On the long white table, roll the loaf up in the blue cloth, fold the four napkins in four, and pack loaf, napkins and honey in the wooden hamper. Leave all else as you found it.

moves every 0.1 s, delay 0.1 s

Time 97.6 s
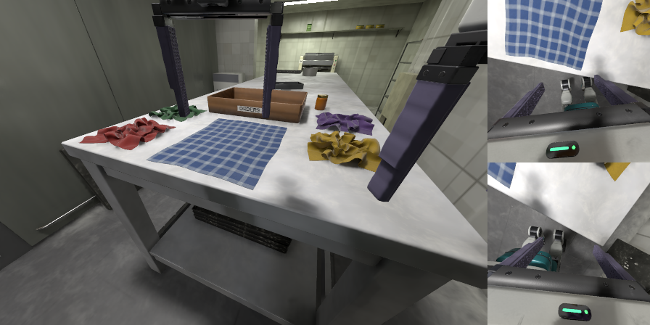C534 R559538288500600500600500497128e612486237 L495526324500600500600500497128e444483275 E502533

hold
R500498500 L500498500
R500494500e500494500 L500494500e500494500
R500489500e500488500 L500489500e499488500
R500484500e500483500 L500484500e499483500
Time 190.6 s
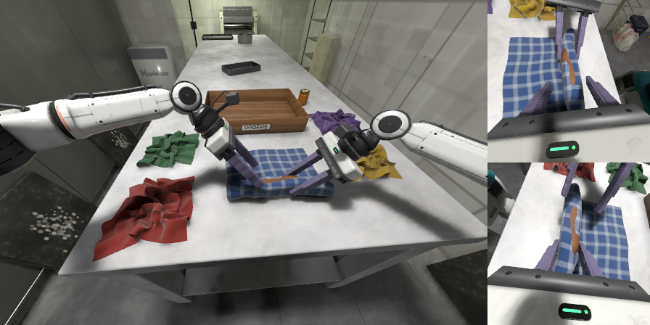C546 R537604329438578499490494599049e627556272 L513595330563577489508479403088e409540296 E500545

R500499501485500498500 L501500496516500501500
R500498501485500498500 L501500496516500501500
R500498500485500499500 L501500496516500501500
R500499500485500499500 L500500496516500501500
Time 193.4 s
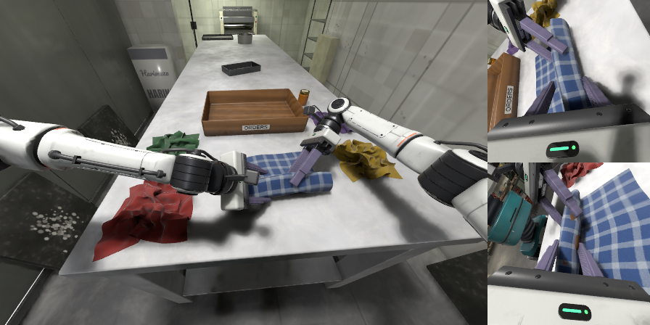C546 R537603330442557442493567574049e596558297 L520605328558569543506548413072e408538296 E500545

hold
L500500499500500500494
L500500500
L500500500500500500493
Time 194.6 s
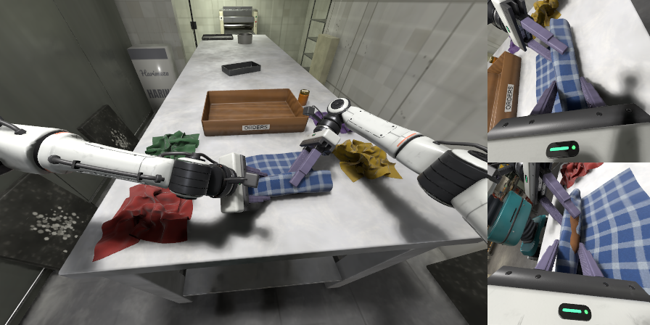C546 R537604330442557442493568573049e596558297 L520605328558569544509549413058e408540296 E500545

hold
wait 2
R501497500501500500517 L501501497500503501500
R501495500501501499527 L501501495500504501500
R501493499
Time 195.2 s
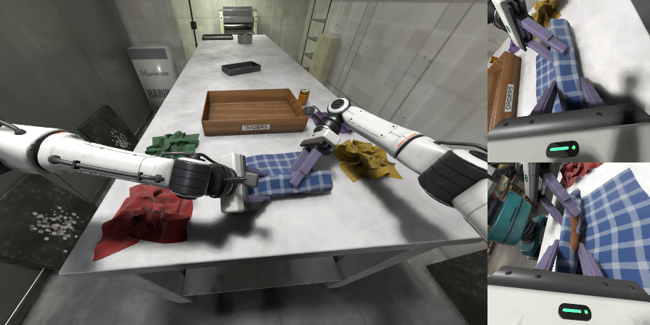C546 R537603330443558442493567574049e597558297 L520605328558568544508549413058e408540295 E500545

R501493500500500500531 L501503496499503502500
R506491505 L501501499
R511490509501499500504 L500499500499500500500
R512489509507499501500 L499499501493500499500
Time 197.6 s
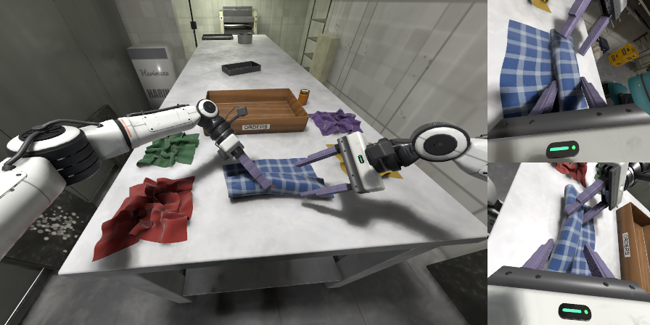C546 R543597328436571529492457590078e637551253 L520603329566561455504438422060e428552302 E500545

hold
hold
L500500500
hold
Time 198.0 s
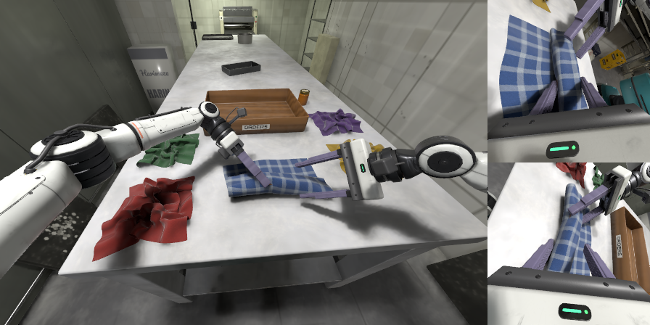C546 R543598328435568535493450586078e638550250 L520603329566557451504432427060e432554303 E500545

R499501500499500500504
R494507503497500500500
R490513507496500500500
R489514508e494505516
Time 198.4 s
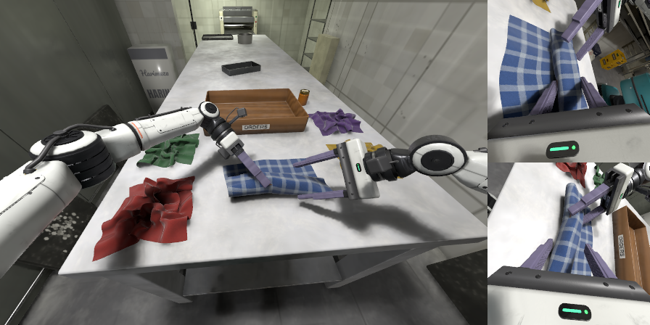C546 R541600329435569532493452587082e638551252 L520603330566557451504432427060e432554303 E500545

R491511505
R493507504
R495506502500500500493
R498503500
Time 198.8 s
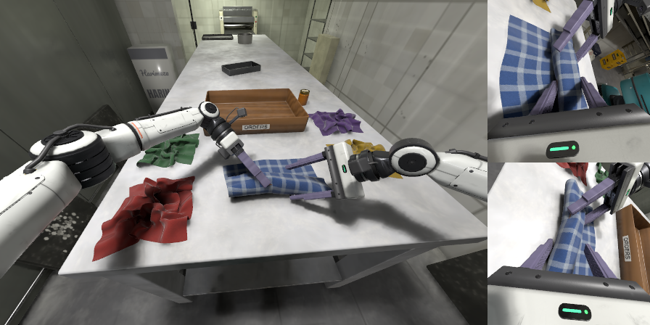C546 R538604331435569531493453588082e635554257 L520603330566557451504432427060e432554303 E500545

R500501498
R500502497
R500503496
R500501498500500500493
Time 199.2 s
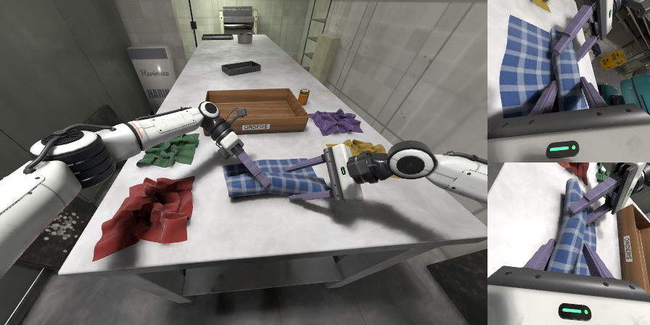C546 R538605331435569532493453588074e635554257 L520603330566557451504432427060e432554303 E500545

hold
R500500500500500500493
hold
R500500499500500500493
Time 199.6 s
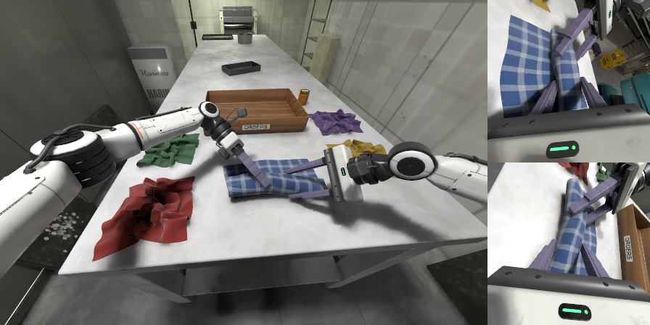C546 R538605330435569532493453588063e635554257 L520604329566557451504432427060e432554303 E500545

hold
R500500499500499499493
hold
hold
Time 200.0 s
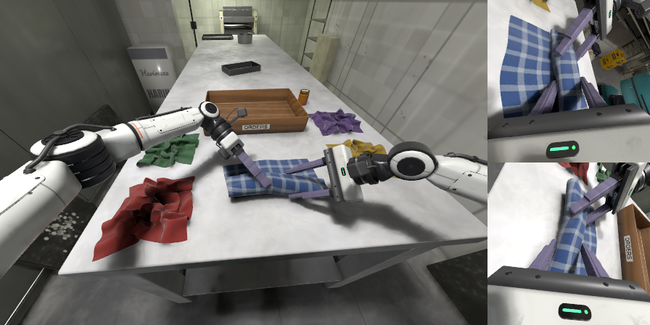C546 R538605330436570532493453588063e635554257 L520604329566557451504432427060e432554303 E500545

R500500499500500500500
hold
hold
L499498501499499501510
R499500500500499499500 L499497501499498502517
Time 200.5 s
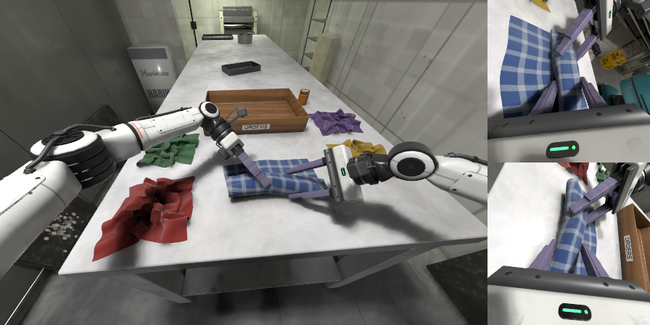C546 R538605330436569532493453588063e636554257 L520604329566557450503432427060e432554303 E500545

L499495500e494501498
R500500499 L498494500500499500520
L493490503
R500500500499500500500 L488489507501500500504
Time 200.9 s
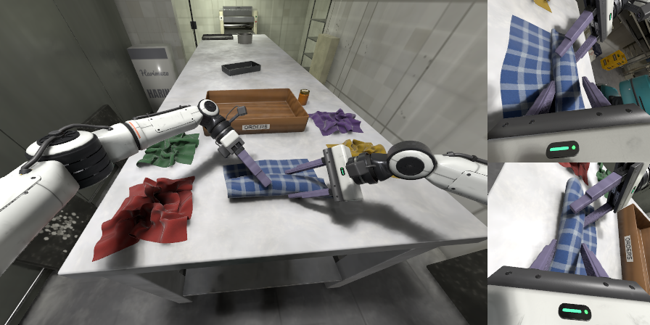C546 R537605330436570531492453588061e635554257 L519602329566558451506432427079e431553302 E500545

R500500501493500500500 L487489508507500500500
R500500501487500499493 L488490505513500501503
R500499501484500499500 L493492502516500501500
R500499500483500499500 L498494501516500501500e477484494
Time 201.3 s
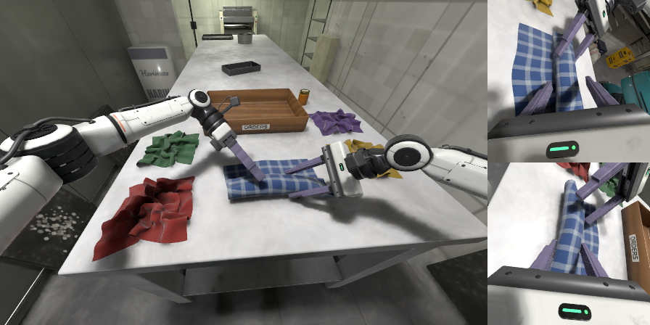C546 R537605330436573524492462592061e634554261 L514597332565563458507440420086e424549301 E500545

R500499501484500498500 L500496498516500501500
R500499501484500498500 L500498496516500501500
R500499501484500499500 L500499496516500501500
R500499501484500499500 L500500496516500501503
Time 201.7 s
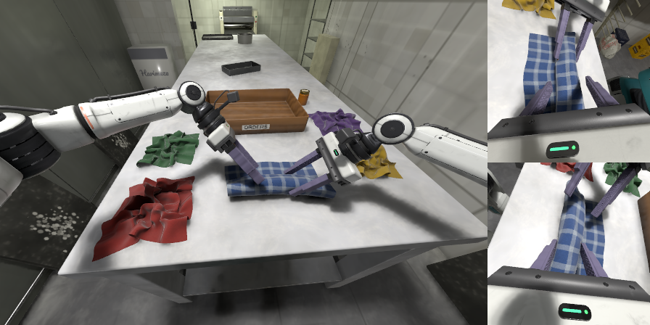C546 R537605331438578505491487599060e628555270 L514595332564573475508462408086e414543299 E500545

R500499501484500498492 L501500496516500501500
R500499501484500498500 L500500495517500501500e485486492
R500500500484500499500 L500499495517500501500e488485493
R500500500484500499500 L500499495516501501500e491487494
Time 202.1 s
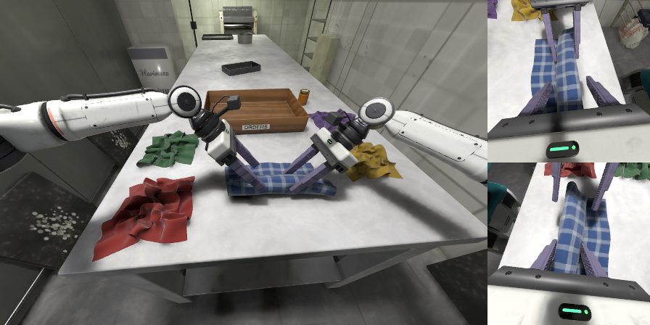C546 R537604331439578485491512599059e621556279 L514595330562578495509487401089e407538295 E500545

R500498501484500498500 L500500496516501501500e492487494
R500498502484501498500 L500501496516500501496
R500498501484501499500 L500500495516500501500
R499498501484500499500 L500501495516500502493
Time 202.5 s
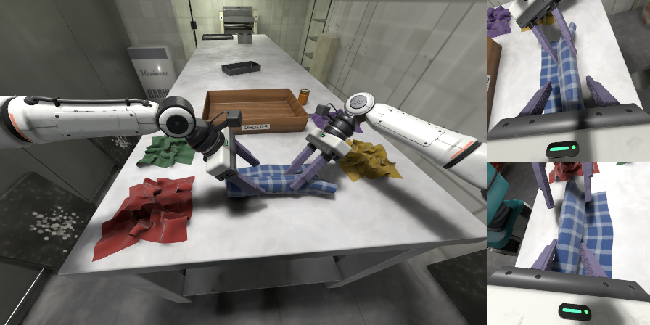C546 R538604331441573466492537593058e612556288 L514595328561578515508512401089e403532292 E500545

R500498501484500499500 L500503496516500502500
R500499501484500499500 L500505496516500501496
R500499501484500499500 L500506497516500501500
R499498500485500499500 L501505498515500501500
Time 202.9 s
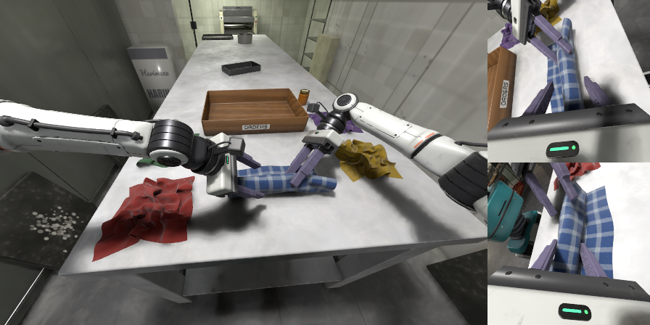C546 R538603332442564449493559581058e600557295 L514597326559573533508536407078e402531291 E500545

R499498500491500500500 L501502500510500500500
hold
hold
hold
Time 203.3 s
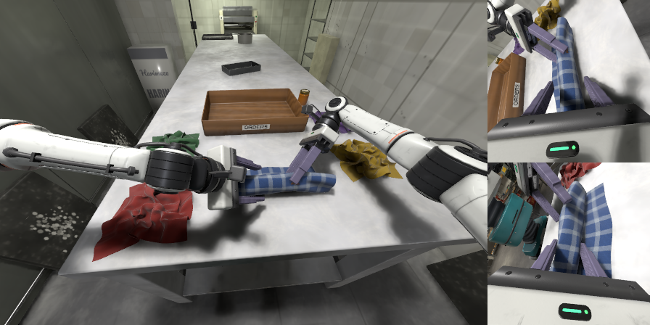C546 R537603332443556440494570571058e591558299 L514598325559568544507549413078e402535292 E500545

R500500500
hold
hold
hold
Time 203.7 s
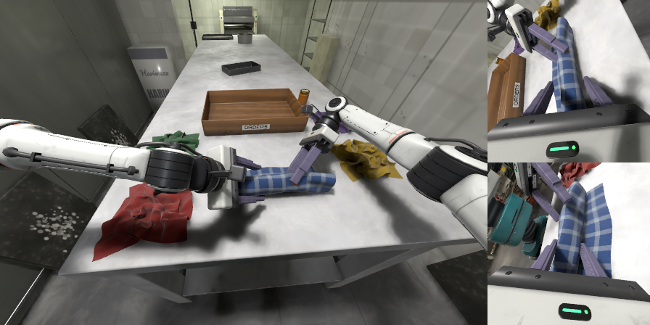C546 R537603332443556440494570572058e592558299 L514598325559568544507549413078e402535292 E500545

hold
hold
hold
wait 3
L504506507500500501504e506498504
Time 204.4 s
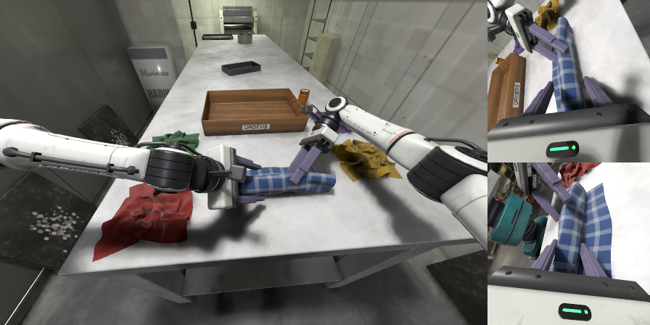C546 R537603332443556440494570572058e592558299 L514598325559568544507549413078e402535292 E500545

L509511513499500501500
L510512512
L508511507
L506508504
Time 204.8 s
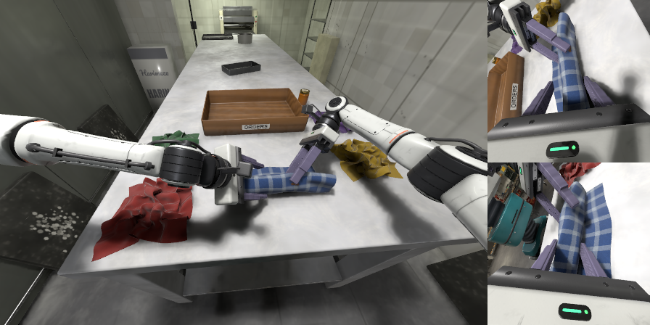C546 R537603332443556440494570572058e592558299 L517601330558569543507549413081e405536294 E500545

L504505503500500500493
L503503500
L501502498
L500501497
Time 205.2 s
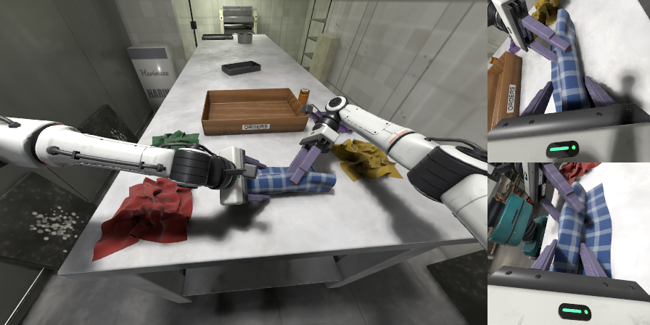C546 R537603332443556440494570572058e592558299 L519604331558569543507548413082e408538295 E500545

L500502497
L500501498500500500493
hold
L500500500500500500492
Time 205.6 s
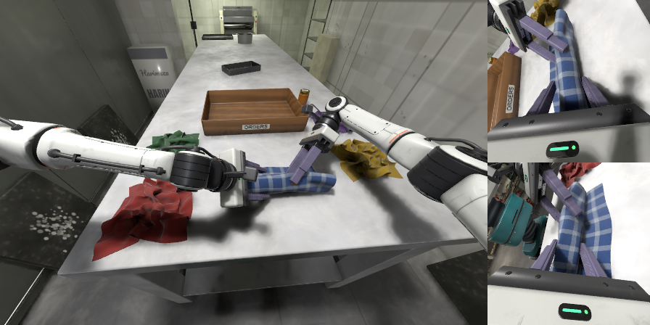C546 R537603332443556440494570572058e592558299 L519605330558569543507549413068e408538295 E500545

hold
L500500500500500500493
hold
L500499500500500500493
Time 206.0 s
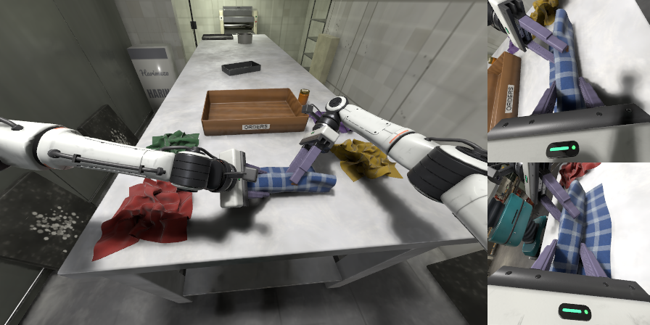C546 R537603332443556440494569572058e592558299 L519605330558569543507548413054e408538295 E500545

hold
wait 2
L500499501501500500493
hold
hold
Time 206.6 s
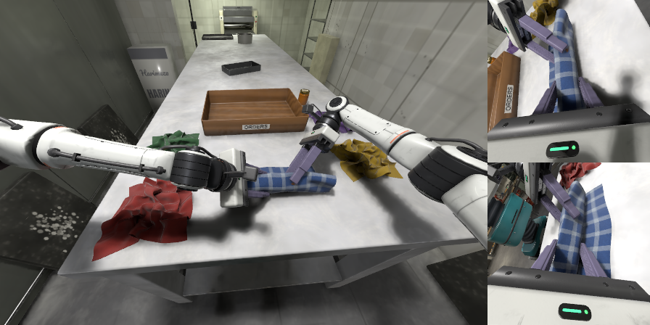C546 R537603332443556441493569572058e592558299 L519605330558570542507548412052e408538295 E500545

hold
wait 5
R500498498498500499510e500496499 L500499501502500499500
R500497496498500499518e502496500
R500497495499500499500 L500499501
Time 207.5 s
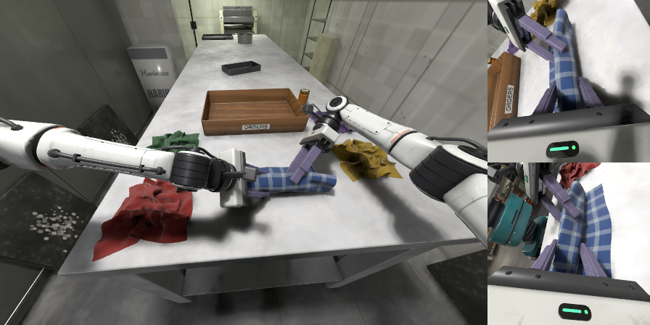C546 R537603332443557441494569572058e592557299 L519605330559569542507548413052e408538295 E500545

R501496497499500499514
R506493504
R510490510500500500500 L500499500499500499493
R511489510506500501500 L500499500493500499500
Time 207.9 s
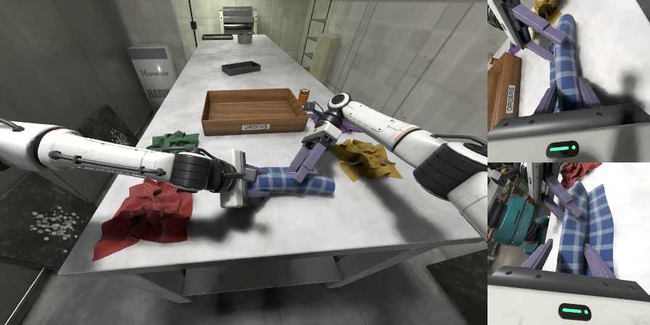C546 R539600332443557440495570571080e593556299 L519605330558569543507549413050e408539295 E500545

R510490508513500501505 L500499500487500499500
R508492505516500501500 L500498500484500499500
R503494502515500501503 L500498501484499499500
R500496500515500501500 L500498502484499498500
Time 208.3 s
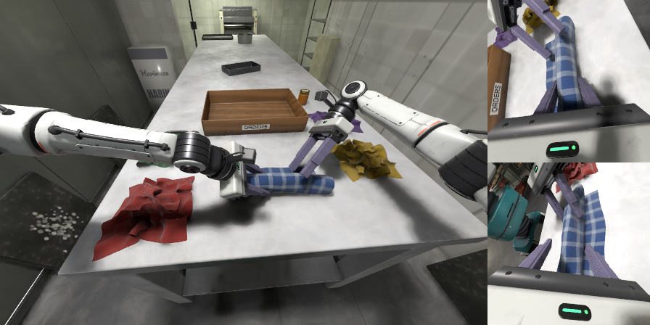C546 R543596335442566452494555583088e600553296 L519605330559575529507531405050e409533296 E500545

R500498498515500501500e528497481 L499498502484500498500
R500499497515500502500 L500497501484500498500
R500500497515500502500 L500498500484499498500e504510503
R500500497515500501500 L500499500484500498500
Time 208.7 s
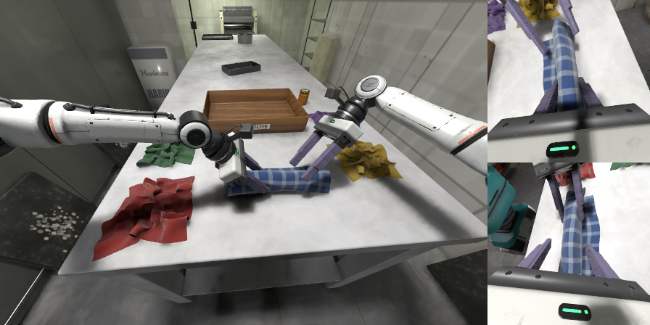C546 R543595335441574468493534594088e612551289 L519604331561579510508506401050e410534296 E500545

R500500497515500501500 L500499501483500499500
R500500497515500502500 L500499501483500499500
R501500497515499502500 L500499500484500498500
R501500496515500501500e518497478 L500499500484500498500
